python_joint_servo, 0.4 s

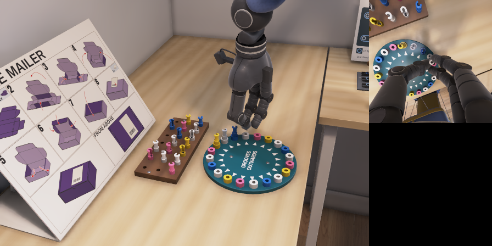R joints 146 29 -133 121 -68 32 -80, 635 -214 64, 2 -16 -99, -37 -92 14, 0, tips 0 -11 175, 15 10 178, -15 4 176. Torso joints 312. Base. Camera 477 541 538, 33 -78 -53, -93 -36 -5
arm.servo_j([2.547, 0.507, -2.317, 2.113, -1.180, 0.565, -1.399])
arm.gripper.move(0.000)
arm.move_thumb(0.000, -0.011, 0.175)
arm.move_index(0.015, 0.010, 0.178)
arm.move_middle(-0.015, 0.004, 0.176)
torso.move(0.312)
base.move(0.000, 0.000, 0.000)

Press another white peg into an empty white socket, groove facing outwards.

arm.servo_j([2.502, 0.533, -2.266, 2.115, -1.230, 0.539, -1.397])
arm.move_thumb(0.000, -0.006, 0.173)
arm.move_index(0.015, 0.004, 0.175)
arm.move_middle(-0.015, 0.003, 0.175)
